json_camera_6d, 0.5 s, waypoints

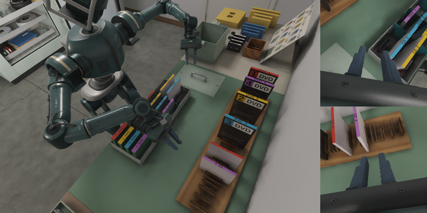R 65 150 744, 63 72 29, -56 68 -47, 20. L 169 -242 1029, 4 99 13, -100 3 7, 30. Base. Camera 892, -7 -60 -79
{"right": {"position": [0.065, 0.150, 0.744], "rotation": [0.537, -0.133, -0.833, -0.561, 0.681, -0.471], "gripper": 0.020}, "left": {"position": [0.169, -0.242, 1.029], "rotation": [-0.062, 0.129, -0.990, -0.997, 0.029, 0.066], "gripper": 0.030}, "base": [0.000, 0.000, 0.000]}

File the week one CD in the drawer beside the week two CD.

{"right": {"position": [0.190, 0.125, 0.804], "rotation": [0.537, -0.137, -0.833, -0.558, 0.682, -0.472], "gripper": 0.020}, "left": {"position": [0.220, -0.292, 0.993], "rotation": [0.328, 0.025, -0.944, -0.840, 0.465, -0.280], "gripper": 0.030}, "base": [0.000, 0.000, 0.000]}
